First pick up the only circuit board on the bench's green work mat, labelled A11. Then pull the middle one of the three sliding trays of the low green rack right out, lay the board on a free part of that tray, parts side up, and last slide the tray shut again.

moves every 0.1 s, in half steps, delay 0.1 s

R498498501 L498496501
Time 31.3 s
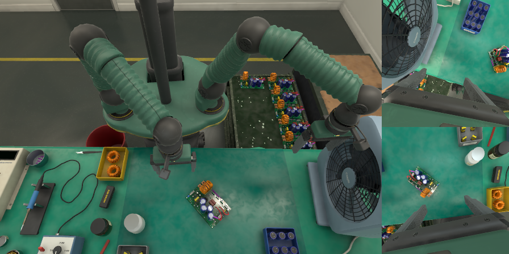C558 R482680316500600500400500493110e431588370 L601669330500600500400500493110e539590378

R494498500499502498500 L491500502500502500500
R487498496497504495497 L482504499500504500495
R472500490494510492500 L462514495500510500500
R457502482491518487494 L440524491500516500495
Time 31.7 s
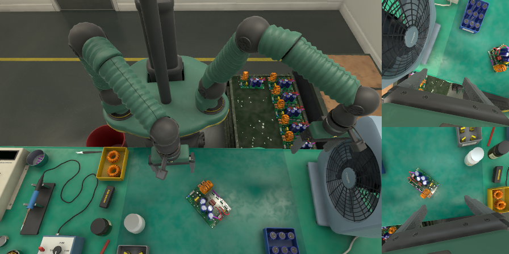C558 R481680315501600499400501495110e430587371 L599670329500600500400500495105e539589378

R445504474490522483500 L422532488500522500500
R436504469489526480490 L411538485498526499495
R432506468488528478500 L407542484500526500500
R432504468486526477497 L407542484500526500494
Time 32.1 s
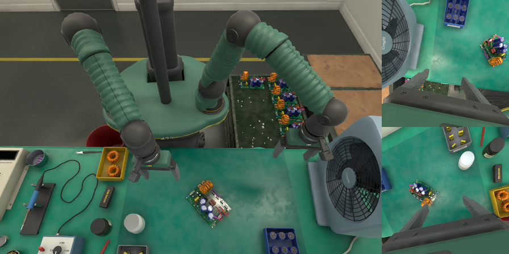C558 R471681310512599491401513510100e425585378 L584677327500600500401500510095e532587381

R434504469485526479500 L409542484500526500500
R435504467487528480497 L407542484500528500495
R433504466487528480500 L407542484499528502500
R431504466485528479497 L407542484499526502495
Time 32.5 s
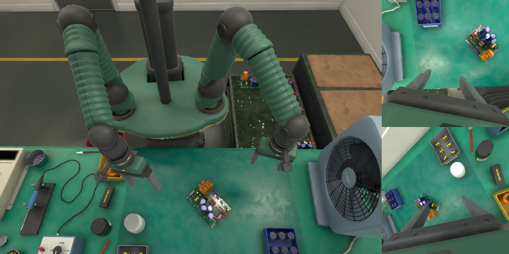C558 R457683303525594478409530527094e421584385 L565687323501600500404501529084e527586383

R432504468485528479500 L407542484499526502500
R432504468487526480497 L407542484498528499495
R432504468487526480500 L407544484498528499500
R433504466487528480497 L407542484499526502495
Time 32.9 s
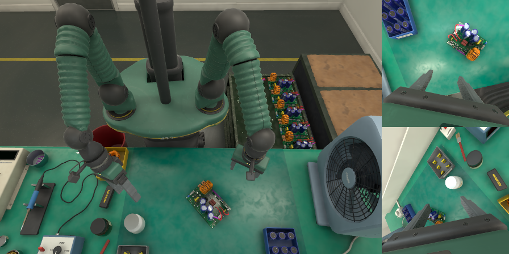C558 R443684295534587463422547540088e419584387 L545697319501600500412500548074e524586381

R431504466487528480500 L409542484499526502500
R432504468487526480497 L409544484499526502496
R430502468485526479500 L413540484499526502500
R431502466485528479496 L421536486500524500500
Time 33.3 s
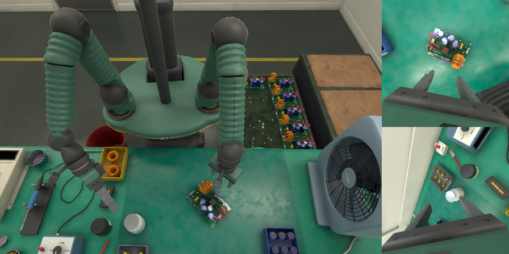C558 R428686288538577449439562549082e417584382 L526707315500600500423500564065e523587374

R431502466486528477500 L438528491498518499500
R430502468488528478500 L459516492498512501500
R432500470487526480500 L480506498
R439500472486524484497 L494500500
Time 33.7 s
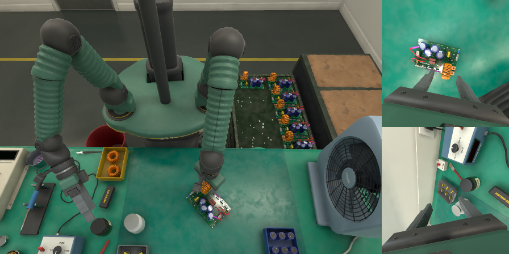C558 R413687280537565434461575553078e413586374 L512714313501600500433500574065e521590367

R452498478489520487500
R468498487494514492500
R485496496497508495500
R496496499 L501498502
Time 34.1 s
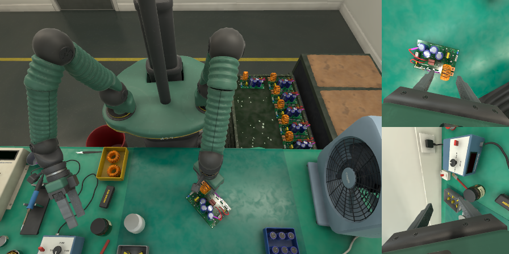C558 R403688275534557425476582552075e409588367 L511714312500600500433500575065e521590367

hold
hold
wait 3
R503494505 L501494502
hold
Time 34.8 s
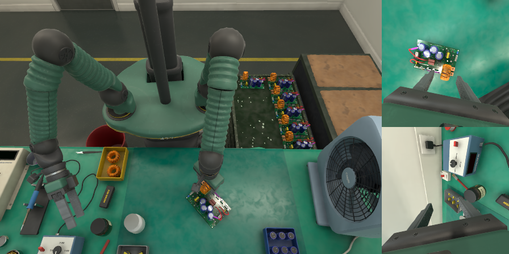C558 R402687275533556424478583552075e409588367 L511714313500600500433500575065e521590367

hold
L501498502
hold
L501498502500500500497
L501504502500500500497
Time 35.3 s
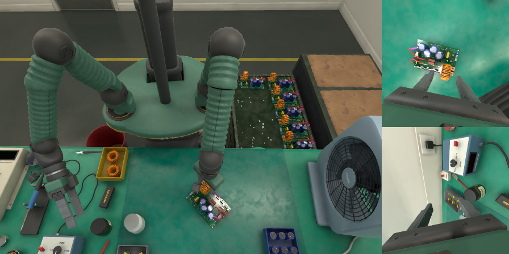C558 R402687275533556424478583552075e409588367 L511714313500600500433500575065e521590367

L501514502
L501530502
L503544503500500500497
L505550504
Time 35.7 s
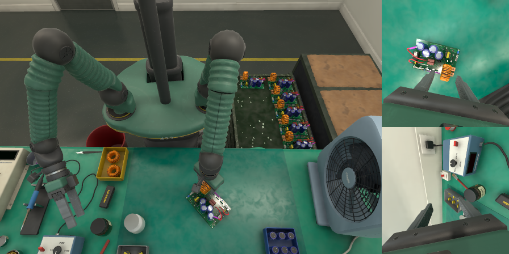C558 R402687275533556424478583552075e409588367 L511716313500600500433500575062e521591365

L505550504
L501538502
L501524502
hold
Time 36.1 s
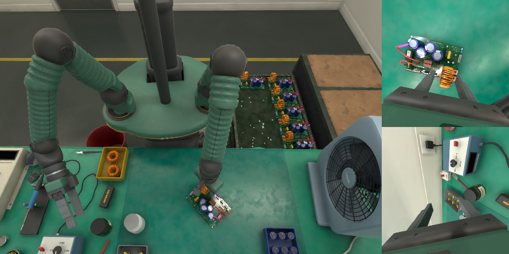C558 R402687275533556424478583552075e409588367 L512728313500600500433500575059e521595357

L501504502
L501504502501500502460
L501504502501500502460
L499504504502500501460
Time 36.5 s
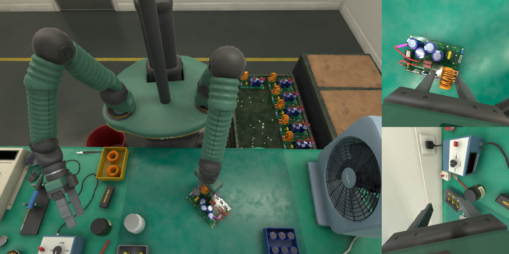C558 R402687275533556424478583552075e409588367 L512729313500600499433501575051e521596356

L499504504502500501461
L502504499
hold
hold
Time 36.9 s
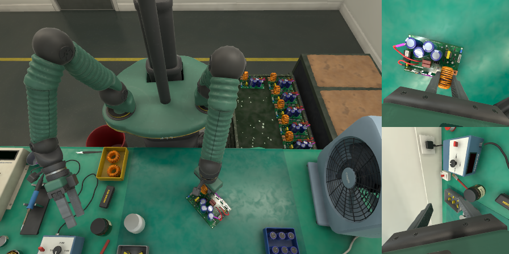C558 R402687275533556424478583552075e409588367 L512729313501600500434500575031e521596356

hold
L502492499
L502478499499498502500
L502450499
L501426502
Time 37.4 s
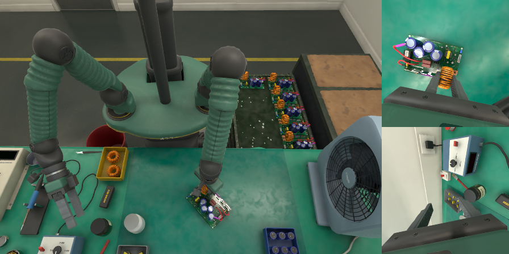C558 R402687275533556424478583552075e409588367 L512728313500600501433499574031e522595357

L495408505498490499500
R501496504 L490408505498478499500
L486424504498468499500
L482446503499464502500
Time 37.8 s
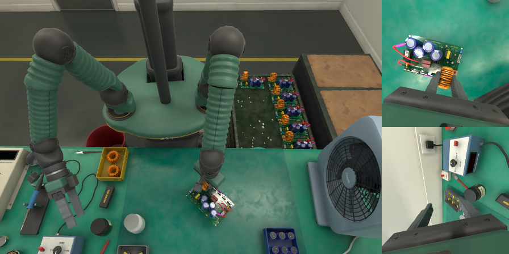C558 R402687275533556424478583552075e409588367 L512713313500600500429500571031e520589370

L482460503499462502500
L482468503500462500500
L482470505498460499500
L484472506498462499500
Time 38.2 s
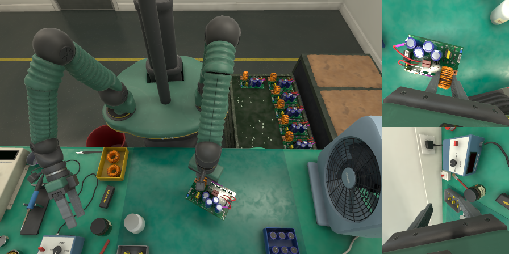C558 R402687275533556424478583552075e409588367 L508702314499600501411499546031e518587376

L484476506498464499500
L486478504498468499500
L491482504498478499500
L495486503500486500500
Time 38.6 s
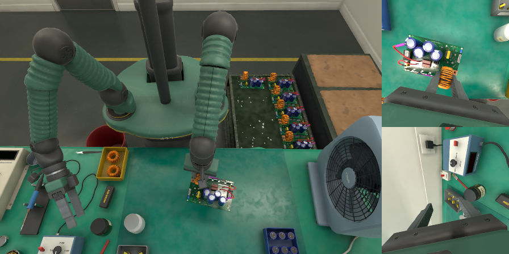C558 R402687275533556424478583552075e409588367 L504698315500600500402500520031e517586379

hold
L499494502498498499500
hold
hold
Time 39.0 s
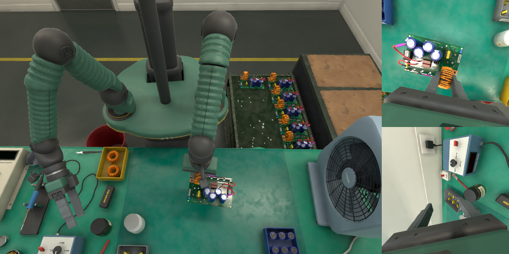C558 R402687275533556424478583552075e409588367 L503697315499600501401499514031e516586379

hold
B494500506
B484501517
B472501529
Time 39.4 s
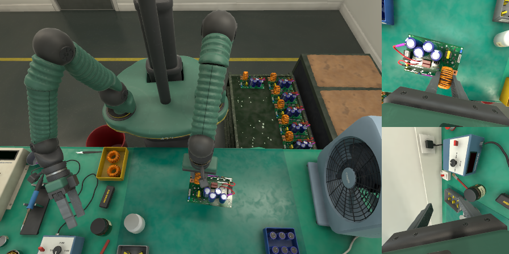C558 R403687275534556425478583552075e409588368 L504697316500600501401499513031e516586381

B462501539
B453501548
B445501556
B439501562
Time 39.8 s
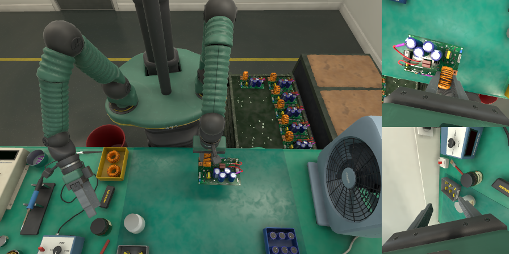C558 R418687285542556429472583549075e413588377 L513697337499600500400499502031e519586402

B436500565
B436500566
B437500566
L496494499499500498500 B439500563
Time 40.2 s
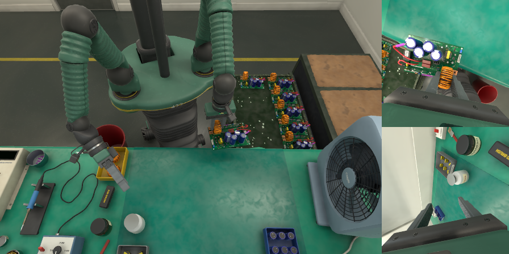C558 R441687306555556438463583542075e418588395 L524697375499600500402499482031e516586440

B444500557
B452501550
B460501541
B470501531
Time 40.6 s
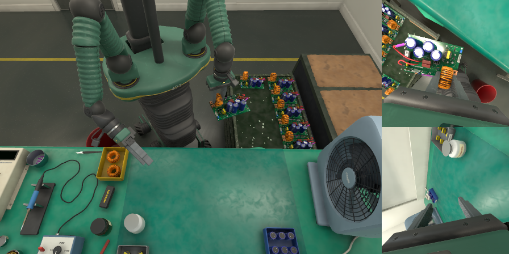C558 R457687328565556449456583535075e419588411 L527697411500600499406499465031e508586473

B482501519
B492501508
B494503507
B487507516
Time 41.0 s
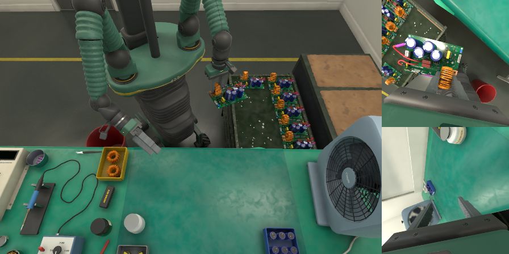C558 R462687336568556453454583532075e419588417 L526697423500600499409499459031e503586485

B476512528
B466517539
B457521549
B450524557
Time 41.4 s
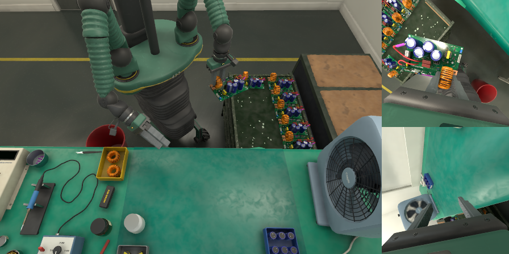C558 R472688347572556459452583529075e422588426 L529697439500600500412500452031e501586500

B445526563
B442526566
B441526567
B442526567
